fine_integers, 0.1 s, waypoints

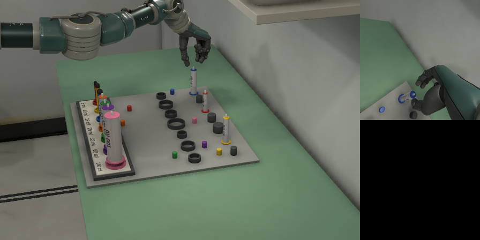R 691 206 121, 1 0 -100, 80 60 1, 32, tips 15 24 125, 24 70 126, 7 71 125, -10 40 66, -21 39 60. Camera 591 -1510 805, 3 89 -46, 100 -4 -2
69056,20593,12105,14053,28044,76,3163,1530,2356,12455,2354,6978,12587,660,7060,12525,-962,4047,6629,-2140,3896,5966

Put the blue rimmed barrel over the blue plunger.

69050,20555,9246,14060,28040,77,3173,1515,2362,12457,2350,6972,12588,666,7152,12529,-965,4060,6633,-2077,3891,5908
